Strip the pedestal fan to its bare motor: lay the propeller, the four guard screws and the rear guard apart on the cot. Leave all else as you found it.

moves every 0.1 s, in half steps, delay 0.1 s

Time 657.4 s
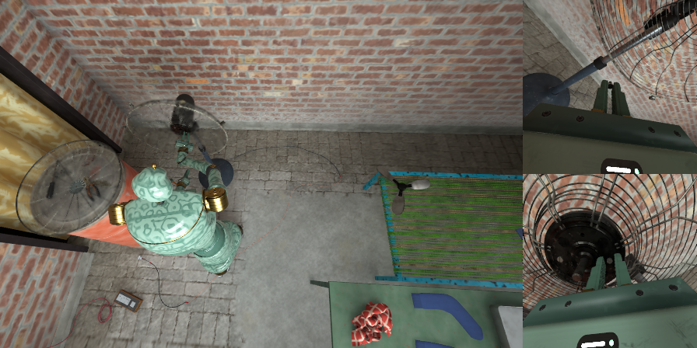C566 R353842479503499600573568499018e414824391 L337911437512524596573432508009e297847346

R498500499502498613500
R498498499502498610500
R501498498502498610500
R501500498503498611500e497512488
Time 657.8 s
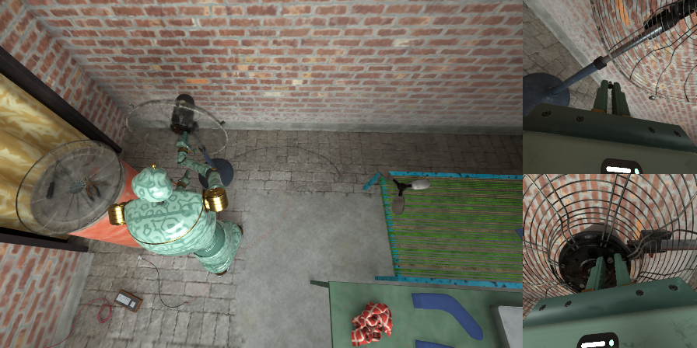C566 R353842479503499600498600501018e412829387 L337911437512524596573432508009e298847346

R501500498502498613500
R502500501500496612500
R500498500502496613500
R501500498502498610500
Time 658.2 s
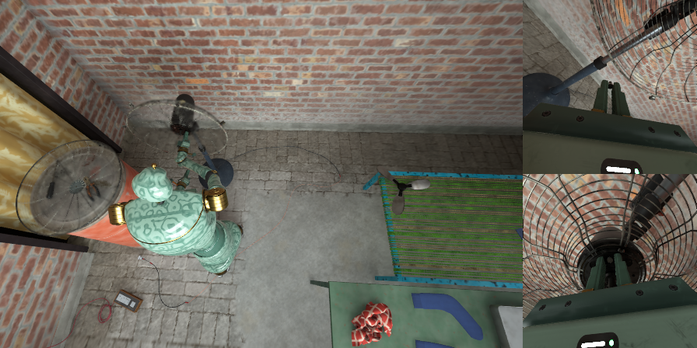C566 R353842480502499600431573502018e412831385 L337911437512524596573432508009e297847346

R500500500502498610500
R500498500502498610500e491506489
R501498498502498613500
R501498498502498606500
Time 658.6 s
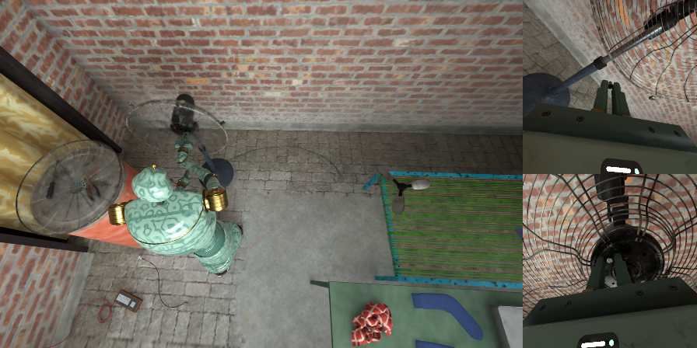C566 R353842480503499600400498503018e409833382 L337911437512524596573432508009e297847346

R500500500500498564500
R500500500501498523500
hold
hold
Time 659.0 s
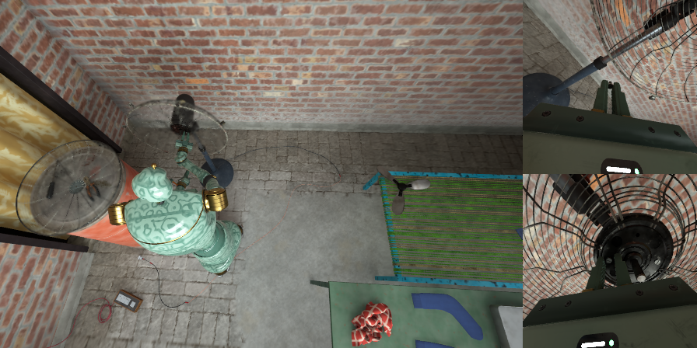C566 R353842480502499600414450501018e408834380 L337911437512524596573432508009e297847346

R501500498500502453482
R501500498498504407500
R502500501498502390500e511488518
R500498500498502387500
